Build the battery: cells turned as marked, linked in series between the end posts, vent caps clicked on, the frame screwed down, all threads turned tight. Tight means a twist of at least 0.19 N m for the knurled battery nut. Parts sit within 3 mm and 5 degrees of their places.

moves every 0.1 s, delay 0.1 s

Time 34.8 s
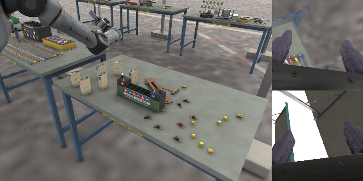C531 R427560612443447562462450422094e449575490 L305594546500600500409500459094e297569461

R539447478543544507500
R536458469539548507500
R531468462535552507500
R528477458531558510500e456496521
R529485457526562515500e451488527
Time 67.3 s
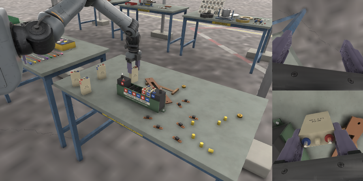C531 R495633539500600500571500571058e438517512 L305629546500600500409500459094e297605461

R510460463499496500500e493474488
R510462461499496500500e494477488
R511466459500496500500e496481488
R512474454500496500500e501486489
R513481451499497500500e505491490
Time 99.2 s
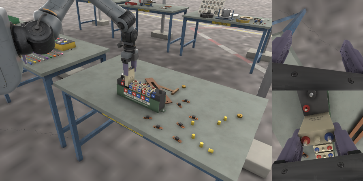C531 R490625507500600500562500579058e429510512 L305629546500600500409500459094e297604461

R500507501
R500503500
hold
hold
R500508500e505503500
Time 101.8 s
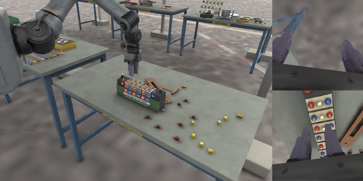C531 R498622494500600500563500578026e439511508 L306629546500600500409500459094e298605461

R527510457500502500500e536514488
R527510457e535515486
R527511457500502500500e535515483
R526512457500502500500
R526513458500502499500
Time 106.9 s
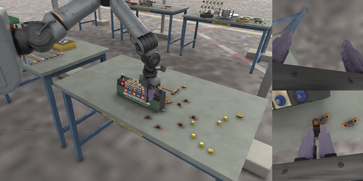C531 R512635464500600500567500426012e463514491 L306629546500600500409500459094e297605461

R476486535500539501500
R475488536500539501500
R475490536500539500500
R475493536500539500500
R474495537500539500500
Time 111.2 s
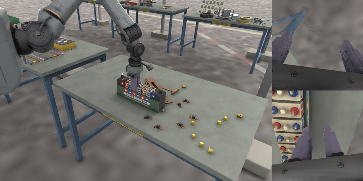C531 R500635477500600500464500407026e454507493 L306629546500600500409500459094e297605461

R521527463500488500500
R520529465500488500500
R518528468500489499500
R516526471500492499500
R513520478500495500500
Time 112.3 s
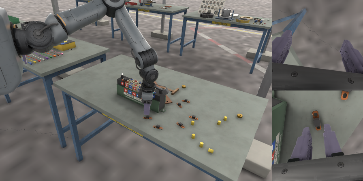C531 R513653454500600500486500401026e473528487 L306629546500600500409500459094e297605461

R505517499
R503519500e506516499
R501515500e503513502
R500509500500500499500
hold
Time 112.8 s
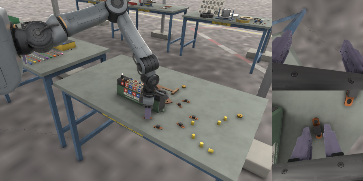C531 R514661454500600500485500401026e476535486 L306629546500600500409500459094e297605461

hold
R501499500500500500474
hold
R500500500
hold
hold
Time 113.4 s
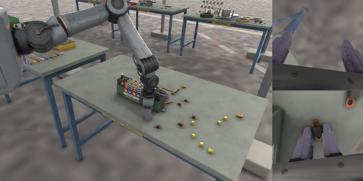C531 R514661454500600500486500401012e476535486 L306629546500600500409500459094e297605461

hold
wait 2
R500489501
R499476503500501500500
R497464509500504500500
R494457516500507500500
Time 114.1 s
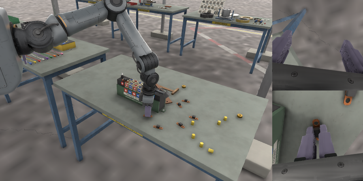C531 R514654455500600500484500401012e472528489 L306629546500600500409500459094e298605461

R491456525500509501500
R488460532500511501500
R486466537500512500500
R485471541500513500500
R484479545500513500500
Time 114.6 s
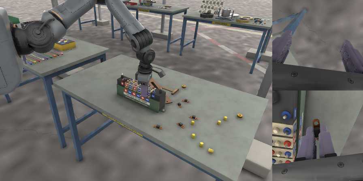C531 R508632471501600500465500406012e455510496 L306629546500600500409500459094e297605461

R482487547500512500500
R482495549500512501500
R482500549500512501500e483490504
R483502547500511500500e486493504
R484502543500509500500e488496505
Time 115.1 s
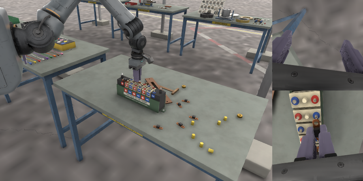C531 R498628497500600500444500417012e443503499 L306629546500600500409500459094e297605461

R488504532500505500500
R493505520501502500500
R497504509
hold
hold
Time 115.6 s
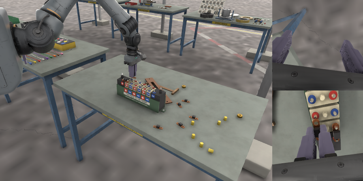C531 R494630510500600500438500421012e441504501 L306629546500600500409500459094e297605461

hold
R501500499
R502501498
R503502497
R504502497
R503502497
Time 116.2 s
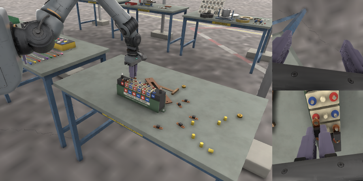C531 R495630509500600500439500421012e443504501 L306629546500600500409500459094e297605461

R501504499499500499500
R500505500
R500505500500500500500
R500504500
R500504500
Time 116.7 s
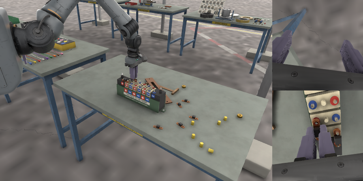C531 R495632509501600500438500421012e443506501 L306629546500600500409500459094e297605461

R500504500500500500510
R500502500500500500507
hold
R500500500
hold
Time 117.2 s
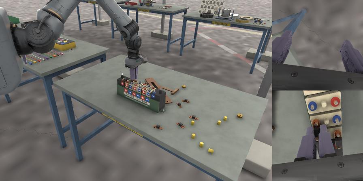C531 R495634509501600500438500421022e444506502 L306629546500600500409500459094e297605461

hold
hold
hold
R500489499500500500507
R502480495
R508486480500498500500
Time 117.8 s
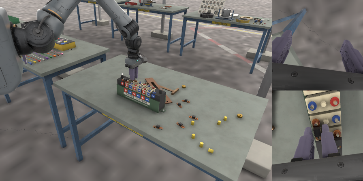C531 R495632508501600500438500421019e443505501 L306629546500600500409500459094e297605461

R515499464500497500500
R518505454500496500500
R520505452500495500500
R520505452500494500500
R520505451500494500500e525512488
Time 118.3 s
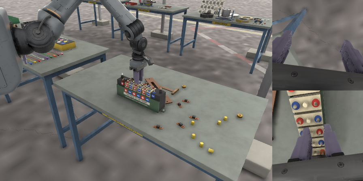C531 R504630487501600500444500417026e451507497 L306629546500600500409500459094e298605461

R520508452500494500500e527514486
R519513453500494500500
R518518454500495500500
R518522456500495500500
R517525457500494500500
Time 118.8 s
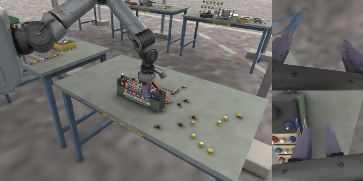C531 R515637461500600500454500411026e467519489 L306629546500600500409500459094e298605461

R517527458500494500500e527542488
R516526461499495500500e524544488
R515523464499497500500
R511518473500498499500
R507513482
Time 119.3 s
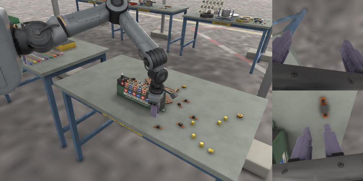C531 R523651440499600499462499408026e479539482 L306629546500600500409500459094e298605461

R504506491
hold
hold
hold
R502509500
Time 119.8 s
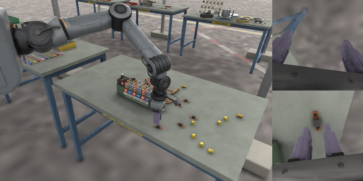C531 R525653436500600500463500407026e480542480 L306629546500600500409500459094e298605461

R504518499
R503519499
R502515499
R501509500
hold
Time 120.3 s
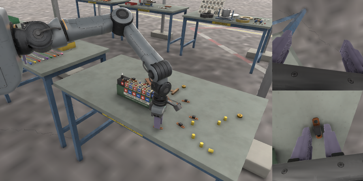C531 R526661436500600500463500407026e482547478 L306629546500600500409500459094e297605461

hold
R500500500500500500474
hold
hold
hold
hold
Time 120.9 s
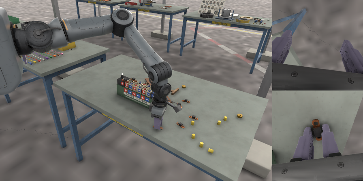C531 R526661436500600500463500407012e482547478 L306629546500600500409500459094e297605461

hold
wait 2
R497491506
R493481514500501501500
R488474525500503500500
R483471534500504500500
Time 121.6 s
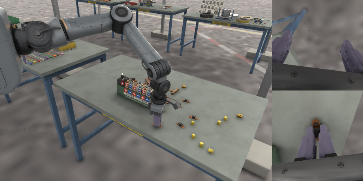C531 R524656440500600500461500408012e479539482 L306629545500600500409500459094e297605461

R479470539500505501500
R479469540500506501500
R479469539500507500500
R479470539500507500500
R479472541500506500500
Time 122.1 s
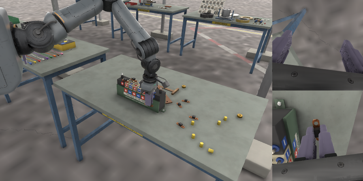C531 R513639461501600500451500413012e463517493 L306629546500600500409500459094e298605461

R478476543500506500500
R477482545500507501500
R476489546500506501500
R477494545500505500500e474485507
R478499542500505500500e478489506
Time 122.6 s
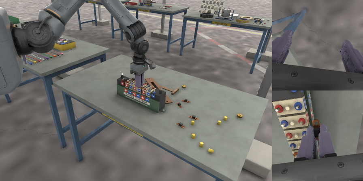C531 R500629485500600500441500419012e446505499 L306629546500600500409500459094e297605461

R484502531e486495505
R490504519500501500500e493499504
R496503509
hold
hold
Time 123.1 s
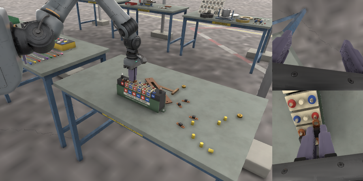C531 R494630498500600499438500421012e441504501 L306629546500600500409500459094e297605461

hold
R501501499
R502502498
R503502497
R504501497
R503502498
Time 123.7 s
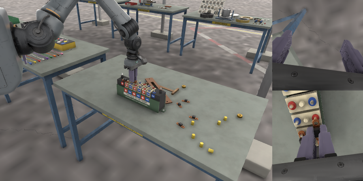C531 R495630497500600499438500421012e443505501 L306629546500600500409500459094e298605461

R501504499
R500505500
R500505500
R500505500
R500504500
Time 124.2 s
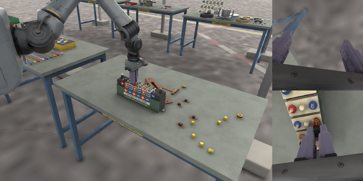C531 R495632496500600500438500421012e444506501 L306629546500600500409500459094e298605461

R500503500500500500510
R500502500500500500507
hold
hold
hold
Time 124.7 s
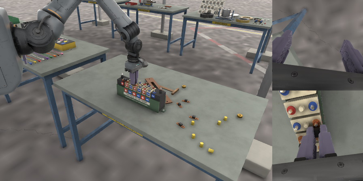C531 R496634496500600499438500421019e445507501 L306629546500600500409500459094e297605461

hold
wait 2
R500491500 L495492505502500501500
R500481500 L489483511505499502500
R500475501 L483472519508498504500
R500475500 L479463523510498505500
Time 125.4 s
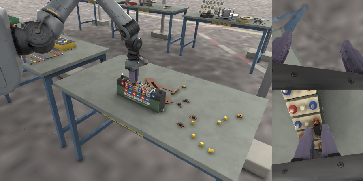C531 R495629496500600500438500421019e441503500 L302624549498600505409500458094e295602463

R500483500 L477457524511498505500
L476455523511498506500
L477454521511498506500
L479455518511499505500
L484464513509499504500
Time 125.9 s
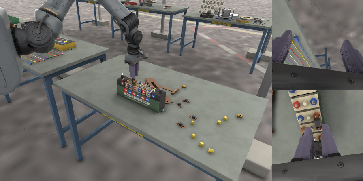C531 R496623496500600500438500421019e439500499 L290600561487596525411499455094e288590469

L489476509506499503500
L495488504
R500500500
hold
hold
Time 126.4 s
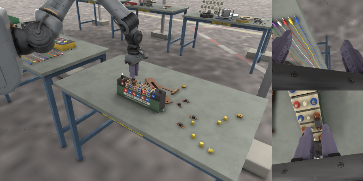C531 R496623496500600499438500421019e439500499 L286591564483593532411500454094e286587470

B502499496
B506494486
B512487472
B518479458
B523473447
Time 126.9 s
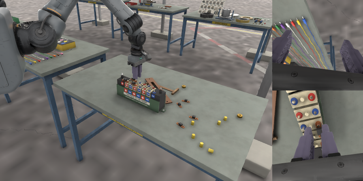C531 R504623491500600499432500426019e449500499 L301591575486593533408500461094e294587482

B527469438
B529466431
B530464428
B529465428
B528466432
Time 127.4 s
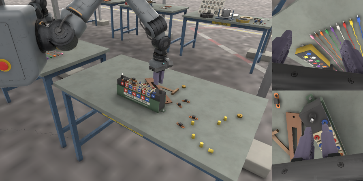C531 R533623471500600500416500446019e481500492 L358591605495593535401500486094e327587516

B525470439
B522475448
B517481460
B511487474
B505494488
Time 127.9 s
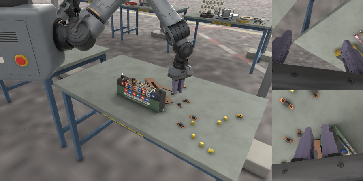C531 R549623452500600500407500462019e501500483 L401591615501593536400500504094e354587533

hold
hold
hold
hold
hold
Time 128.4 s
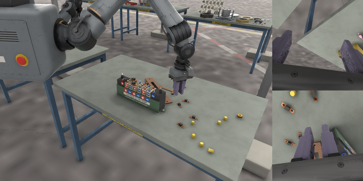C531 R549623452500600499407500462019e502500482 L401591615501593536400500504094e355587534

hold
hold
R500501500 L500501500
R500506500e500506500 L500506500e500506500
R500513500e500513500 L500513500e500513500
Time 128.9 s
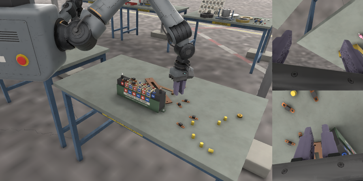C531 R549624452500600499407500462019e502501482 L401592615501593536400500504094e355588534

R500520500e500519500 L500520500e500519500
R500524500e502523500 L500524500e499523499
R500526500e503524500 L500526500e499524499
R500523500e501522500 L500523500e499522499
R500519500e499520500 L500520500e500520500
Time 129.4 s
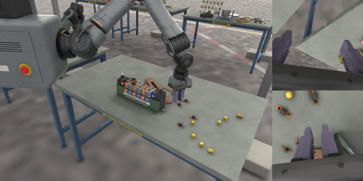C531 R549637452500600499407500462019e503513482 L401605615501593536400500504094e355600533

R500519500e499520500 L500520500e500521500
R500521500e500521500 L500521500e500521500
R500521499e500520500 L500520500e500520500
R500519499e500519500 L500519500e500519500
R500518500e499518500 L500518500e500519500
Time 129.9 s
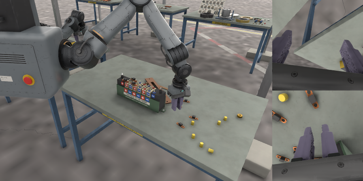C531 R549648452500600499407500462019e503525482 L401616615501593536400500504094e355611533

R500515500e497517500 L500515500e501517501
R500508500e496511500 L500508500e501511501
hold
hold
hold
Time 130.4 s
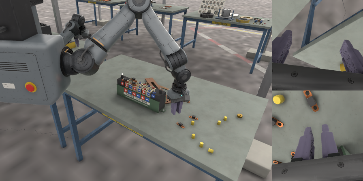C531 R549651452500600499407500462019e502529482 L401620615501593536400500504094e355616534

hold
R500500499500500500507
R502496496500498500500
R504493491500494500500
R507499484500486500500
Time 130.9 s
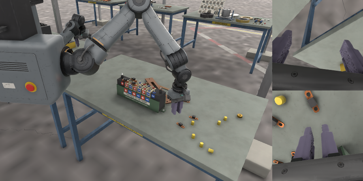C531 R550650450500600499409500459026e502529482 L401620615501593536400500504094e355616534

R509508479501481500500
R507510480500484500500
R505507486500489500500
R503503494
R501501498
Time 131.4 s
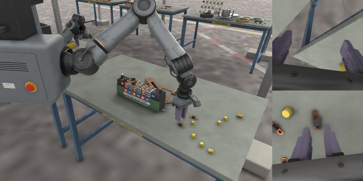C531 R553653441500600500421500438026e507534479 L401620615501593536400500504094e355616534

R500500500500500500500
hold
R500502500
R502509498
R503516497
R502518497
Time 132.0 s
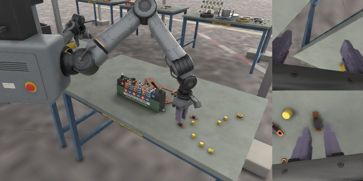C531 R554656441500600500422500438026e510537478 L401620615501593536400500504094e355616534

R501515499
R500509500
R500503500
hold
R500500500500500500474
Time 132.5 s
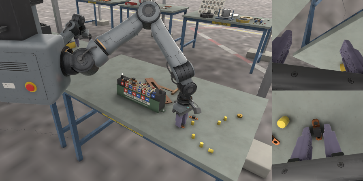C531 R555661440500600500422500438026e512539477 L401620615501593536400500504094e355616534

hold
hold
hold
hold
hold
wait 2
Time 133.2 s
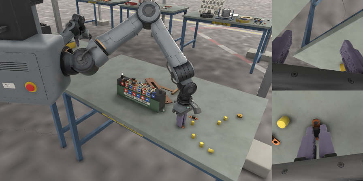C531 R554661440500600500422500438012e512539477 L401620615501593536400500504094e355616534

R498491503
R494480508500499500500
R488471516500498500500
R482466522500498500500
R480464525500497501500
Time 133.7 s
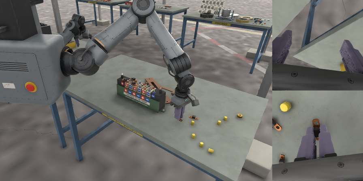C531 R550649447501600500423500436012e503531483 L401620615501593536400500504094e355616534

R479463526500496501500
R479462526500496501500e459475516
R479463526500496500500e457476513
R478465527500496500500
R477468529500496501500
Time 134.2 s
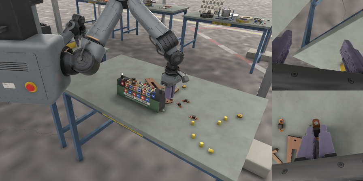C531 R538629461501600500428500431012e479518493 L401620615501593536400500504094e355616534

R474479533500495501500
R470490537500495501500
R468499538500496500500
R468505539501496500500
R469508538501496501500
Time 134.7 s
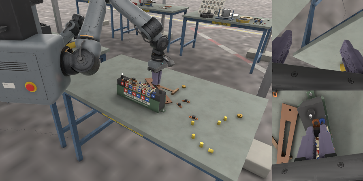C531 R521624481500600500434500425012e457516501 L401620615501593536400500504094e355616534

R470508538500496501500e468503509
R471508536500497500500
R473508532500498500500
R481508524
R489507514501499500500
